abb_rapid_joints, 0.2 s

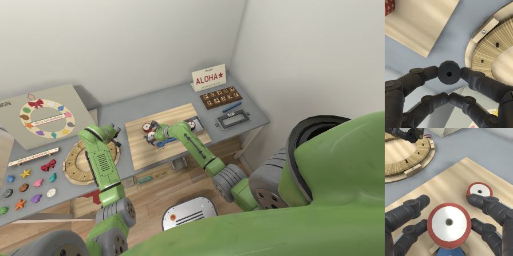R joints -17 -22 59 48 54 -53 51, 559 71 108, 49 63 -60, 79 -61 0, 47, tips 18 -31 147, 18 31 146, -18 34 147, -18 -34 147. L joints 8 0 21 88 154 89 91, 616 270 135, 57 7 -82, -49 83 -27, 24, tips 18 20 147, 18 -20 147, -18 -7 143, -18 7 142. Torso joints 800. Base. Camera 98 -22 832, 50 -17 -85, -33 -94 0
T_ROB_R: MoveAbsJ [-17.1,-21.7,59.4,47.9,54.3,-53.2,50.6], vmax, fine, tool0;
T_ROB_R: g_MoveTo 46.6;
T_ROB_R: Set_thumb [18.4,-31.2,146.5];
T_ROB_R: Set_index [18.4,31.5,146.1];
T_ROB_R: Set_middle [-18.4,34.3,146.7];
T_ROB_R: Set_ring [-18.4,-34.1,146.8];
T_ROB_L: MoveAbsJ [7.9,0.5,20.8,88.3,154.4,88.8,91.2], vmax, fine, tool0;
T_ROB_L: g_MoveTo 23.7;
T_ROB_L: Set_thumb [17.7,20.0,146.5];
T_ROB_L: Set_index [18.4,-19.8,146.7];
T_ROB_L: Set_middle [-18.4,-6.8,142.5];
T_ROB_L: Set_ring [-18.4,6.7,142.4];
Set_torso [799.7];
Set_base [0.0,0.0,0.0];

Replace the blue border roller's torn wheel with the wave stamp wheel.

T_ROB_R: MoveAbsJ [-16.6,-23.1,59.9,48.8,54.7,-53.6,50.3], vmax, fine, tool0;
T_ROB_R: g_MoveTo 47.0;
T_ROB_R: Set_thumb [18.4,-31.4,146.6];
T_ROB_R: Set_index [18.4,31.8,146.2];
T_ROB_R: Set_middle [-18.4,21.8,144.6];
T_ROB_R: Set_ring [-18.4,-22.6,144.7];
T_ROB_L: g_MoveTo 8.6;
T_ROB_L: Set_thumb [17.6,9.0,142.6];
T_ROB_L: Set_index [19.4,-3.7,140.7];
T_ROB_L: Set_middle [-18.4,-4.6,141.4];
T_ROB_L: Set_ring [-18.4,4.5,141.2];
